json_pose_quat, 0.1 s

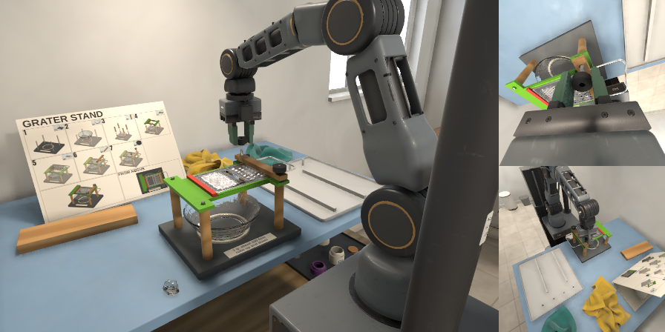R 513 14 1064, 0 0 -100, -24 -97 0, 31. Base. Camera -163 477 1305, 76 -54 -36, -59 -81 -2
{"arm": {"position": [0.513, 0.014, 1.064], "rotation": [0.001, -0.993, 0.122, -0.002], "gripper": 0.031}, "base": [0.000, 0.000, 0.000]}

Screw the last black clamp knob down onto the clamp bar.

{"arm": {"position": [0.513, 0.014, 1.056], "rotation": [0.001, -0.993, 0.122, -0.003], "gripper": 0.000}, "base": [0.000, 0.000, 0.001]}
